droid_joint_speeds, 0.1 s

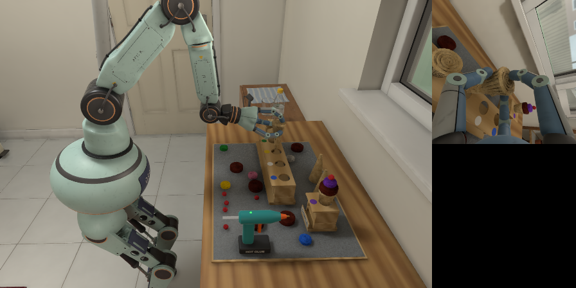R joints -8 30 135 11 -69 57, 545 43 964, 96 -3 -27, 11 -87 48, 37, tips 0 -32 146, 16 9 146, -26 16 146. Torso joints 259. Base. Camera 305 -843 1487, 1 83 -56, 100 -3 -3

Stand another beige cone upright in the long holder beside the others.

[0.03, 0.50, -0.14, -0.05, -0.35, 0.08, 0.84, 0.000, 0.000, 0.000, 0.000, 0.000, 0.000, 0.000, 0.000, 0.000, 0.000, 0.000, 0.000, 0.00]
